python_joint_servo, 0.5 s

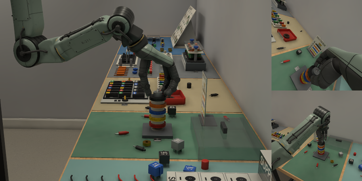R joints 27 -4 119 23 -86 -37, 495 -107 147, 1 -2 -100, 97 25 0, 36, tips 20 29 148, 27 84 150, 5 84 150, -17 84 146. Torso joints 821. Camera 320 -1326 515, 8 95 -29, 100 -9 0
arm.servo_j([0.468, -0.066, 2.081, 0.395, -1.495, -0.653])
arm.gripper.move(0.036)
arm.move_thumb(0.020, 0.029, 0.148)
arm.move_index(0.027, 0.084, 0.150)
arm.move_middle(0.005, 0.084, 0.150)
arm.move_ring(-0.017, 0.084, 0.146)
torso.move(0.821)

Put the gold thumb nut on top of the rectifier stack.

arm.servo_j([0.480, -0.038, 2.155, 0.392, -1.588, -0.610])
arm.gripper.move(0.037)
arm.move_thumb(0.019, 0.029, 0.148)
